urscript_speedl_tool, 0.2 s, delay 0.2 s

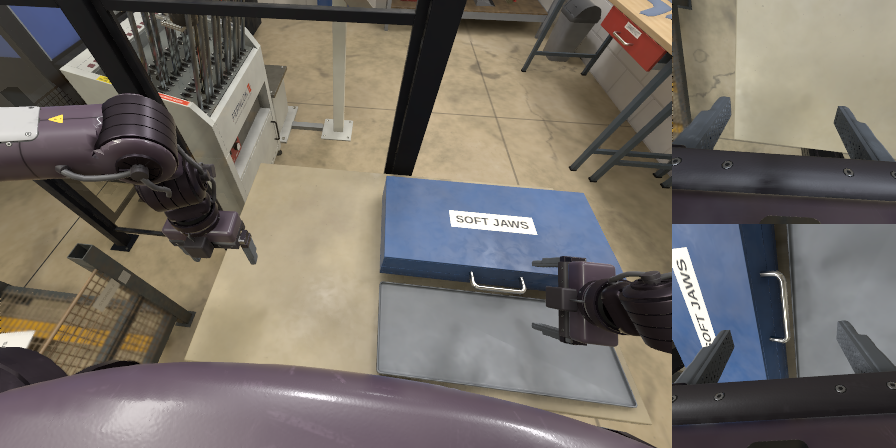R 369 486 177, 5 90 43, -11 43 -90, 100. L -217 482 254, 0 100 0, 100 0 -5, 100. Base. Head 7 56. Camera 649, 0 83 56, 100 0 0

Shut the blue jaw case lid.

halt
